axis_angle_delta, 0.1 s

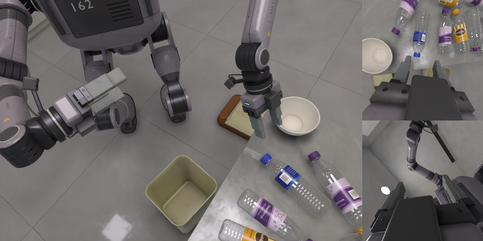R 501 45 927, -50 86 -7, -36 -28 -89, 94. L 547 386 692, 43 17 -88, 48 -87 6, 55. Camera 883 156 1346, -54 0 -84, 18 98 -11

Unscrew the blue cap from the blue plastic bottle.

right position: 0.1 0.1 -2.2; rotation: -0.25 0.45 -0.86 0.1
left position: 0.0 0.0 -2.2
